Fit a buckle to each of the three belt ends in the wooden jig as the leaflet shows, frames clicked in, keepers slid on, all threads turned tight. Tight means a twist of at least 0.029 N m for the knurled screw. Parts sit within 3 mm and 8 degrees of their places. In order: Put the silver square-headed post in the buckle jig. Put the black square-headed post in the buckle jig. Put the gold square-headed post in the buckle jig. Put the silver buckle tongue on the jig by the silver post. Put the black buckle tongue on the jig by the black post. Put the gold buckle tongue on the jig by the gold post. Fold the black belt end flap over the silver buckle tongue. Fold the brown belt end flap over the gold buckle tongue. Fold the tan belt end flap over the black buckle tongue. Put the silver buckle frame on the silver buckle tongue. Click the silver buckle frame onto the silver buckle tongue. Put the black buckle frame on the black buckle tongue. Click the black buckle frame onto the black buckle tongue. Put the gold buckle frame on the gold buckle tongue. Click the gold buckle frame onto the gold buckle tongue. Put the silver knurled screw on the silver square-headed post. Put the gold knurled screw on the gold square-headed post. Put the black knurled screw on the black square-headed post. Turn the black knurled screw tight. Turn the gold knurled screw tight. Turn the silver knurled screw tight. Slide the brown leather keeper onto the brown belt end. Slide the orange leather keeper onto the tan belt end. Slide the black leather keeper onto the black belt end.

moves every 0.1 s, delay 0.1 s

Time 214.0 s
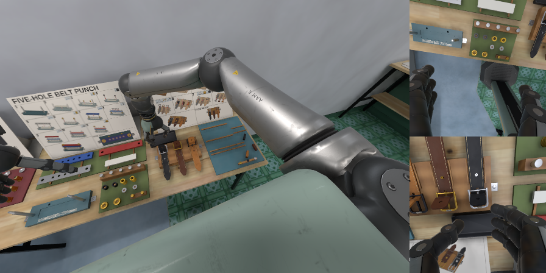C554 R439645352499600500405499470042t500469645i523528646m500529646r477529646e506548332 L389592280500600500592500538126t500576645i523426647m500426647r477426647e367513211 E478554

R495525498
R501519498
R505511490
R507504481
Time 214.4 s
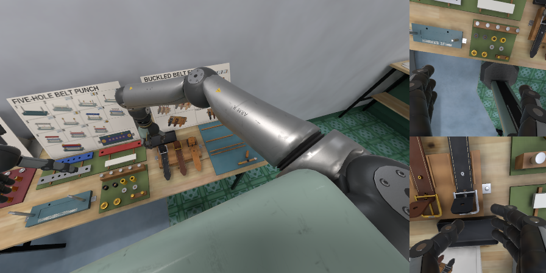C554 R434655351499600500405499470042t500469645i523528646m500529646r477529646e500556327 L389592280500600500592500538126t500576645i523426647m500426647r477426647e367513211 E478554

R509500474
R511501471
R511506471500499500500
R509511474
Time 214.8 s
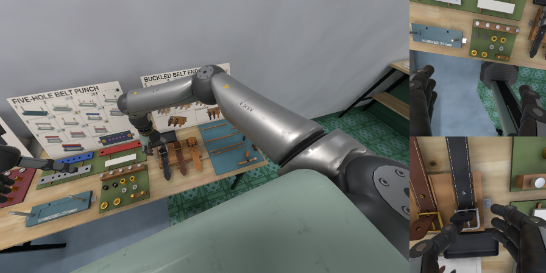C554 R437657341499600500405499470042t500469645i523528646m500529646r477529646e505556331 L389592280500600500592500538126t500576645i523426647m500426647r477426647e367513211 E478554

R507514481
R505514486
R504512490e498506498
R503509494e498504498
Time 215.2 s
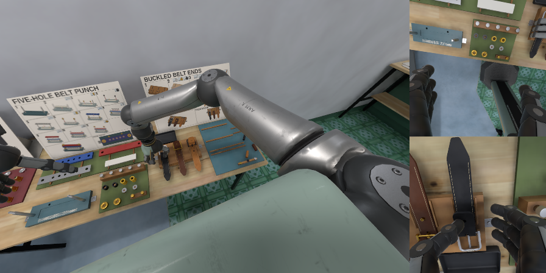C554 R440662333499600500405499469042t500469645i523528646m500529646r477529646e507560332 L389592280500600500592500538126t500576645i523426647m500426647r477426647e367513211 E478554

Re497502498
R502501499
hold
hold
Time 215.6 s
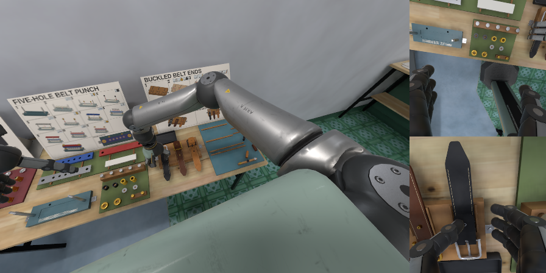C554 R440666331499600500405499469042t500469645i523528646m500529646r477529646e507561332 L389592280500600500592500538126t500576645i523426647m500426647r477426647e367513211 E478554

R501499499
R501498500
R501491507500501500500
R502485515
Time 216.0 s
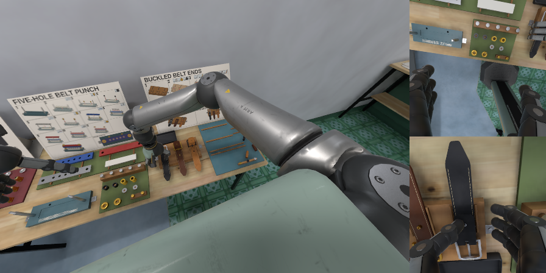C554 R440665332499600500405499469042t500469645i523528646m500529646r477529646e507561332 L389592280500600500592500538126t500576645i523426647m500426647r477426647e367513211 E478554

R502485525
R502489531
R502491534
R505493533
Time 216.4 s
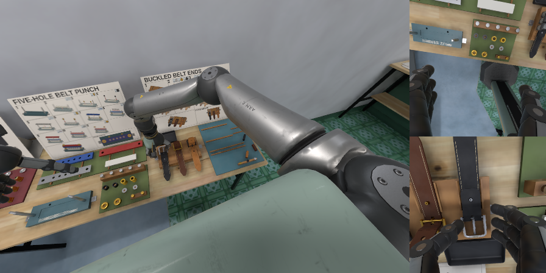C554 R440660343499600500405499470042t500469645i523528646m500529646r477529646e508558333 L389592280500600500592500538126t500576645i523426647m500426647r477426647e367513211 E478554

R513494529
R522495524
R530496514
R533498501
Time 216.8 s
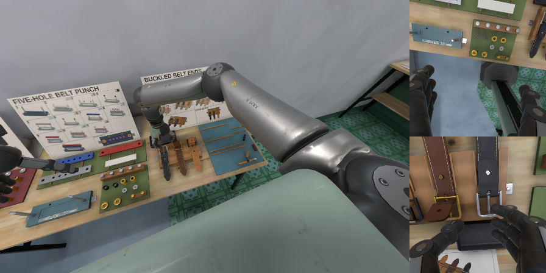C554 R447658355499600500405499470042t500469645i523528646m500529646r477529646e511556334 L389592280500600500592500538126t500576645i523426647m500426647r477426647e367513211 E478554

R527498485e526493511
R519498473
R513503468
R510509469
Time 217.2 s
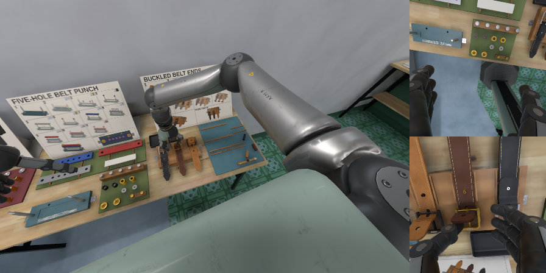C554 R457657348499600500405499470042t500469645i523528646m500529646r477529646e523553340 L389591280500600500592500538126t500576645i523426647m500426647r477426647e367513210 E478554

R508514475
R507515483
R505514489
R503511493
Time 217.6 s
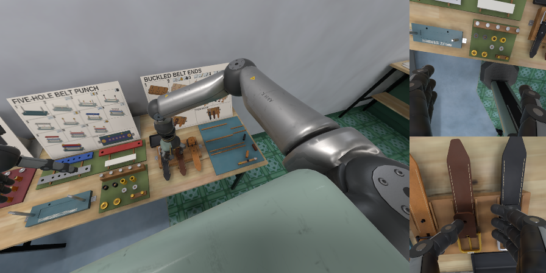C554 R460663339499600500405499470042t500469645i523528646m500529646r477529646e525557341 L389592280500600500592500538126t500576645i523426647m500426647r477426647e367513211 E478554

R502506496
hold
hold
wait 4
R502492508t500500501
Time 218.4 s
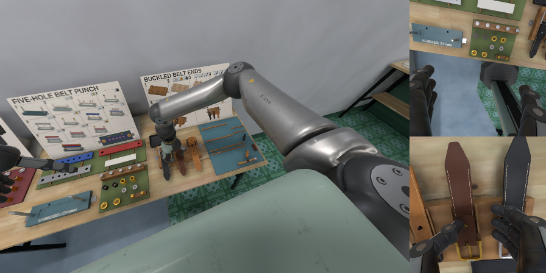C554 R460665337499600500405499470042t500469645i523528646m500529646r477529646e525559341 L389592280500600500592500538126t500576645i523426647m500426647r477426647e367513211 E478554

R502485516
R501484525
R501489530
R501491533
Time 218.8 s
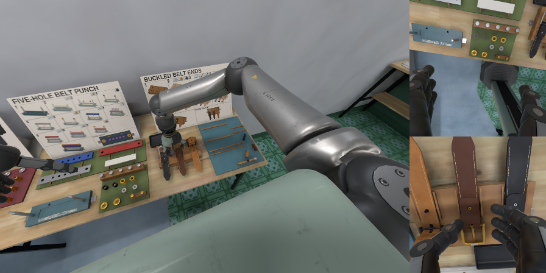C554 R460660346499600500405499470042t500469645i523528646m500529646r477529646e526556341 L389592280500600500592500538126t500576645i523426647m500426647r477426647e367513211 E478554

R504493532e496493499
R513495529t500500499
R522496523
R530497512
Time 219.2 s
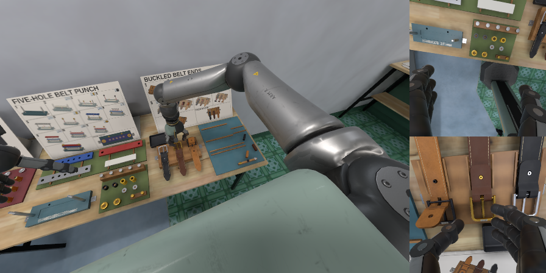C554 R464658359499600500405499470042t500469645i523528646m500529646r477529646e527553342 L389592280500600500592500538126t500576645i523426647m500426647r477426647e367513211 E478554

R533497500
R527497485
R519498473
R513503469
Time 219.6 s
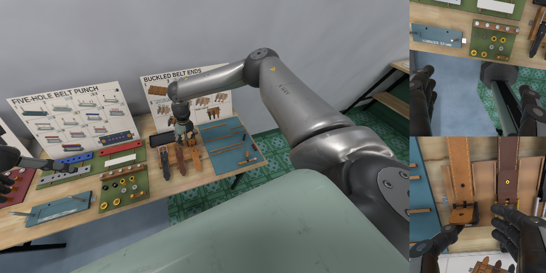C554 R475657357499600500405499470042t500469645i523528646m500529646r477529646e539552344 L389592280500600500592500538126t500576645i523426647m500426647r477426647e367513210 E478554

R510509470e507504501
R507514476
R506516483
R505514489
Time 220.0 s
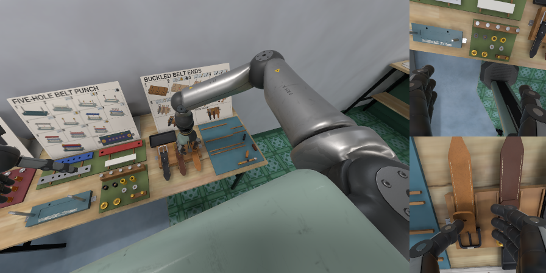C554 R479662346499600500405499470042t500469645i523528646m500529646r477529646e543553345 L389592280500600500592500538126t500576645i523426647m500426647r477426647e367513211 E478554

R504510493
R502506496
hold
R501500499
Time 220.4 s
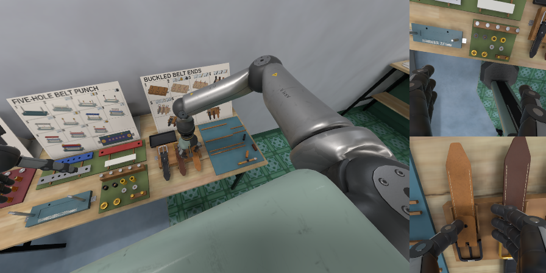C554 R479665344499600500405500470042t500469644i523528646m500529646r477529646e543556345 L389592280500600500592500538126t500576645i523426647m500426647r477426647e367513211 E478554

hold
R501499499t500500501
R501494500
R501490500t500501501
R501491500
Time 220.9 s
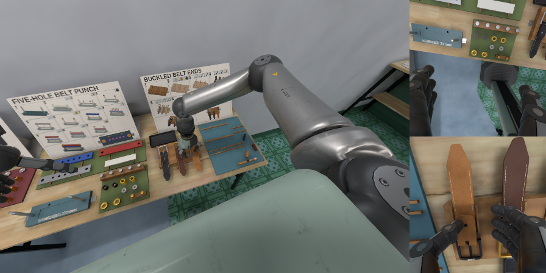C554 R479664344499600500405499470042t500469645i523528646m500529646r477529646e544556345 L389592280500600500592500538126t500576645i523426647m500426647r477426647e367513210 E478554

hold
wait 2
Rt500497500i500505501m500502501r500504501
Rt500486503i500519503m500513503r500517502
Rt500474504i500548498m500529504r500543500
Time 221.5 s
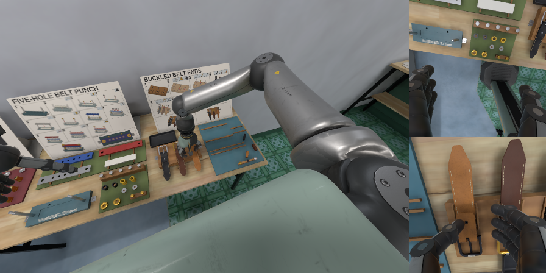C554 R479663344499600500405499470042t500470645i523529646m500529647r477529647e544555345 L389592280500600500592500538126t500576645i523426647m500426647r477426647e367513210 E478554

Rt500463501i500562487m500539500r500557491
Rt500467498i500555481m500534497r500550485
Rt500476496i500526488r500535482
Rt500486496i500513491
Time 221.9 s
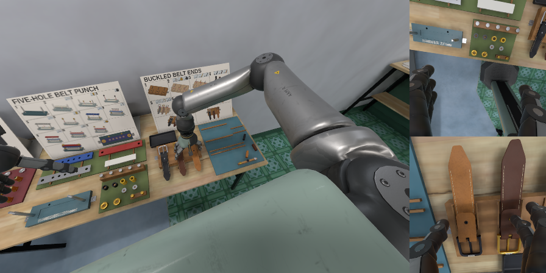C554 R479663344499600500405499470109t500439649i523588640m500565649r477583643e544555345 L389592280500600500592500538126t500576645i523426647m500426647r477426647e367513211 E478554

Ri500505495r500511492
Ri500508493
R504498499500498500500t500501499i500505495m500497500
R508496499500496500500t500506500m500493500
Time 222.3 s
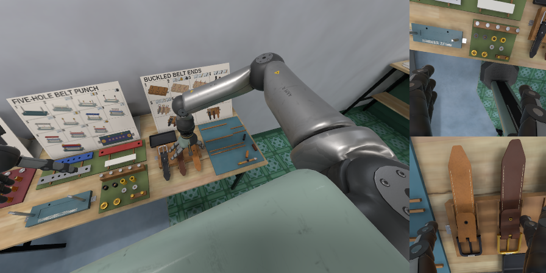C554 R479663344499600500405499470126t500426645i523599633m500574647r477602630e544555345 L389592280500600500592500538126t500576645i523426647m500426647r477426647e367513210 E478554

R513496499500494500500t500509500m500490500
R517497498500492500500t500511500m500489500
R521498498500490500500t500509499m500490499
R525498498500489500500t500508499m500490499
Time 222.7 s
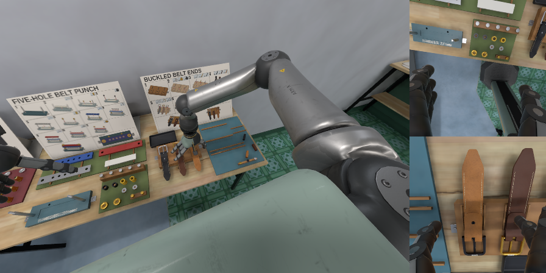C554 R484661343499600500408500462112t500434646i523598633m500564647r477602629e549553346 L389592280500600500592500538126t500576645i523426647m500426647r477426647e367513211 E478554

R527499497500488500500t500506500m500490500e521494500
R527499497500487500500t500506500m500489500e520493499
R527499498500487500500t500507500m500488499e522493499
R527500498499487500500t500508499m500488494
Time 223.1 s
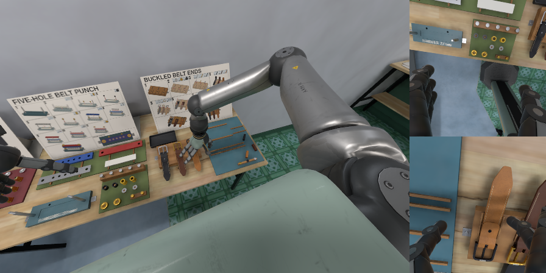C554 R495661342499600500416500445092t500442645i523598633m500552647r477602629e558551346 L389592280500600500592500538126t500576645i523426647m500426647r477426647e367513211 E478554

R527499498500487500500t500508500m500489490
R528500497500487500500t500508500m500489487
R527499497500487500500t500509497m500490489
R526499497500487500500t500509494m500490493
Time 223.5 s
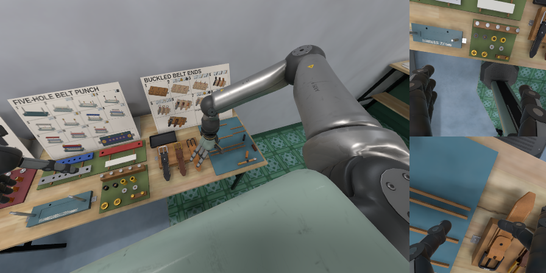C554 R506662342499600500429499430068t500450645i523598633m500536638r477602629e568550344 L389593280500600500592500538126t500576645i523426647m500426647r477426647e367513211 E478554

R527500497500487500500t500509491m500490497
R527500497499487500500t500509488m500490499e528505492
R527499498499487500500t500510489m500490500e527506491
R527499498500487500500t500510492m500495500
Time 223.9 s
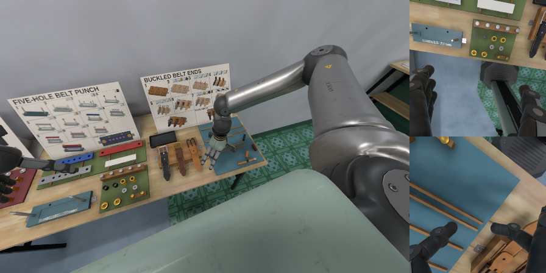C554 R518661341499600500444499417045t500462637i523598633m500524631r477602629e580549342 L389592280500600500592500538126t500576645i523426647m500426647r477426647e367513211 E478554

R526499498500487500500t500508496m500495500
R527500497500487500500t500507499m500496500e527506488
R526499497500487500500t500506500e526509487
R527500497500487500500t500507501
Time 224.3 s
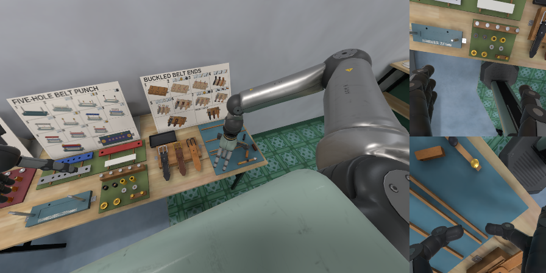C554 R529661340499600499462499408028t500472628i523598633m500517631r477602629e592550337 L389592280500600500592500538126t500576645i523426647m500426647r477426647e367513211 E478554

R526500497500487500500t500505500
R526499497500487500500t500505500e525505484
R527499497500487500500t500505500e525508482 Le500500502
R527499497500487500500t500505500
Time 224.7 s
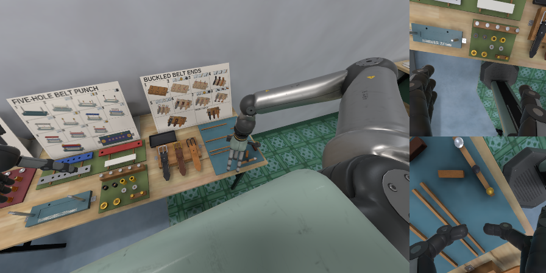C554 R540661340499600499481499402020t500478629i523598633m500515631r477602629e603552330 L389591280500600500592500538126t500576645i523426647m500426647r477426647e367513211 E478554

R526500497500487500500t500501499i500504496m500498499
R526500498500487500500t500502498i500502498m500495497r500496503
R526500498500487500500t500502500i500505496m500501500r500500499
R526500497500487500500t500502500i500507494m500502501r500501499
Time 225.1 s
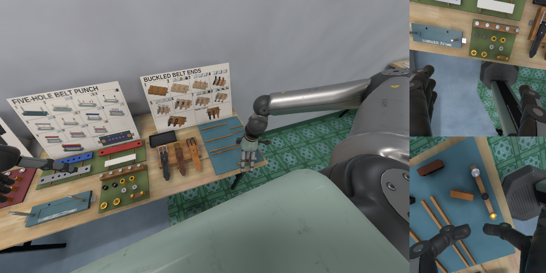C554 R552661339499600499501499400015t500481629i523598633m500514630r477602630e614553321 L389591281500600500592500538126t500576645i523426647m500426647r477426647e366513211 E478554

R525501497500488500500i500507494
R523502497500489500500i500503497
R521503498500490500500
R518504498500491500500
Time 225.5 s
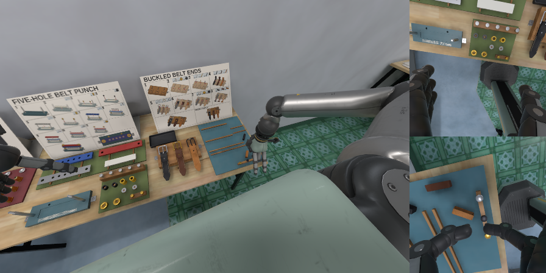C554 R562662338499600499519499402015t500483629i523603629m500516631r477603629e621554313 L389591281500600500592500538126t500576645i523426647m500426647r477426647e366513211 E478554

R514506498500493500500
R510509498500495499500
R506509498
R502508499500499500500
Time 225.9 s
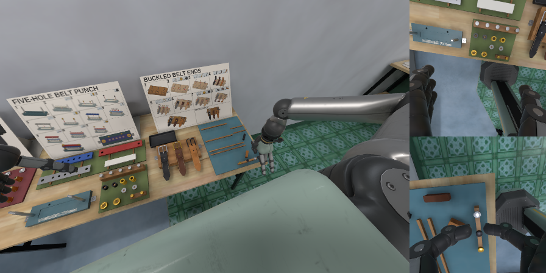C554 R569665338500600498530499405015t500483629i523603629m500516631r477603629e624555309 L389591281500600500592500538126t500576645i523426647m500426647r477426647e366513211 E478554

R501506499
R500503499
hold
hold
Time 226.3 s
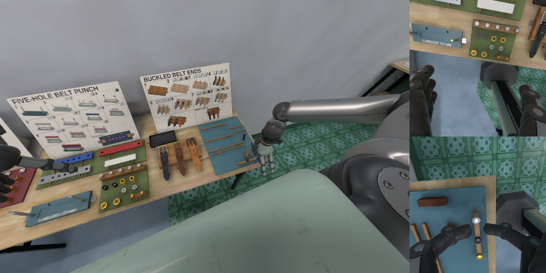C554 R569668338500600498531498405015t500483629i523603629m500516631r477603629e624556309 L389591281500600500592500538126t500576645i523426647m500426647r477426647e366513211 E478554

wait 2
R499499499
hold
R499499499
hold
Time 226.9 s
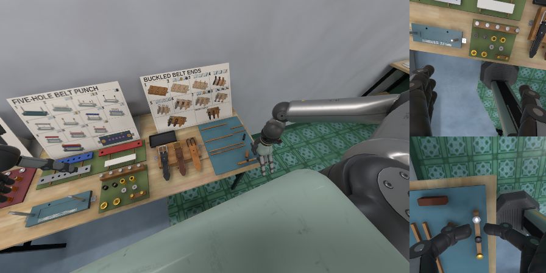C554 R569668338500600498531498405015t500483629i523603629m500516631r477603629e624556309 L389591281500600500592500538126t500576645i523426647m500426647r477426647e366513211 E478554

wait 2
R500505499501500500500
R501511500
R501513500
R500511499
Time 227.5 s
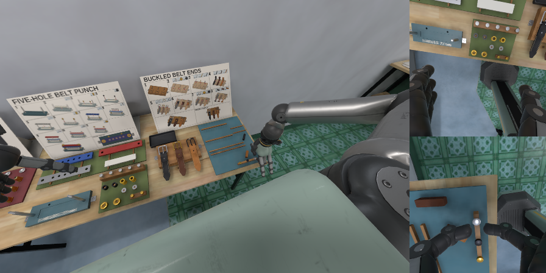C554 R569670338500600499531499405015t500483629i523603629m500516631r477603629e623556310 L389591281500600500592500538126t500576645i523426647m500426647r477426647e366513211 E478554

R500505499501500500500
R500501498
hold
hold
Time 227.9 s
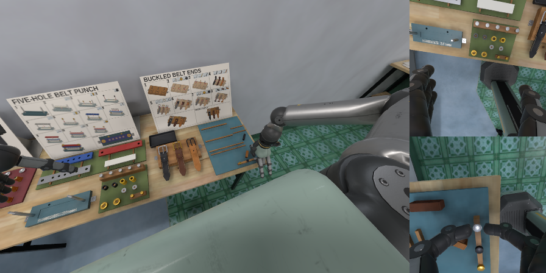C554 R569673338500600500531500405015t500483629i523603629m500516631r477603629e622557311 L389591281500600500592500538126t500576645i523426647m500426647r477426647e366513211 E478554

Rt500502500m500498500
Rt500505500m500495500
hold
Rt500504500m500495500
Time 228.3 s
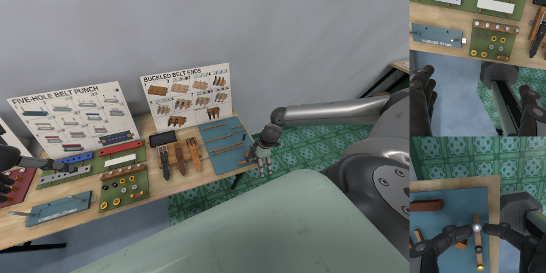C554 R569673338500600500531500405011t500485629i523603629m500513631r477603629e622557311 L389591281500600500592500538126t500576645i523426647m500426647r477426647e366513211 E478554

Rt500499500m500499500
Rt500501499i500498502m500496498r500498502
Rt500501498i500494505m500495497r500494505
Rt500503498
R500498500i500494505r500494505
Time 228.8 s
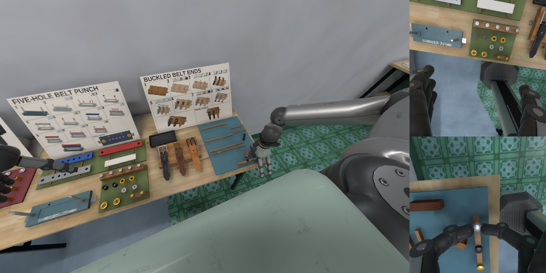C554 R569673338500600500531500405008t500485629i523601630m500511631r477601630e622557311 L389591281500600500592500538126t500576645i523426647m500426647r477426647e366513211 E478554

Ri500494505r500494505
R500498499i500494505r500494505
Ri500494504r500494504
R500498499i500498501r500497502
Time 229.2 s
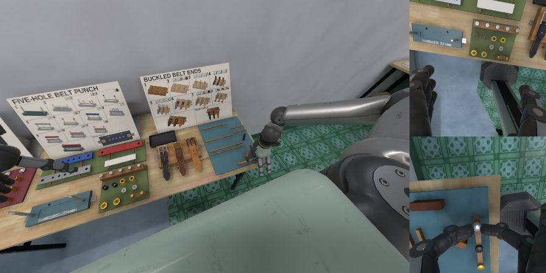C554 R569673338500600500531500405008t500486629i523594636m500511630r477594636e622557311 L389591281500600500592500538126t500576645i523426647m500426647r477426647e366513211 E478554

R500496499
R500494499i500498501r500498501
R501491499i500496502
R499488499
